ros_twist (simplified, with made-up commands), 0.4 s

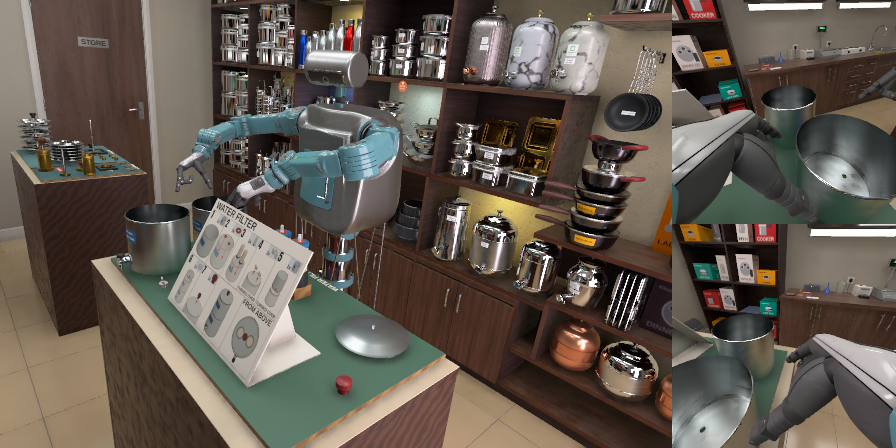R 502 -214 199, 2 61 -79, 100 -4 0, 71, tips 16 -13 123, 15 104 124, 6 43 75. L 438 29 194, 4 -59 -81, -100 -8 1, 72, tips 15 12 123, 15 -105 124, 7 -44 74. Base. Camera 1022 1258 632, -59 -74 -34, -80 60 7

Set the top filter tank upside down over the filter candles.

right_twist: {linear: {x: -0.087, y: 0.056, z: -0.037}, angular: {x: 0.14, y: -0.01, z: 0.05}}
right_gripper: {position: 0.071}
right_thumb: {thumb_x: 0.000, thumb_y: 0.000, thumb_z: 0.000}
right_index: {index_x: 0.000, index_y: 0.000, index_z: 0.000}
right_middle: {middle_x: 0.000, middle_y: 0.000, middle_z: 0.000}
left_twist: {linear: {x: 0.045, y: -0.033, z: -0.034}, angular: {x: -0.49, y: -0.04, z: -0.18}}
left_gripper: {position: 0.071}
left_thumb: {thumb_x: 0.000, thumb_y: 0.000, thumb_z: 0.000}
left_index: {index_x: 0.000, index_y: 0.000, index_z: 0.000}
left_middle: {middle_x: 0.000, middle_y: 0.000, middle_z: 0.000}
cmd_vel: {linear: {x: 0.000, y: 0.000}, angular: {z: 0.000}}
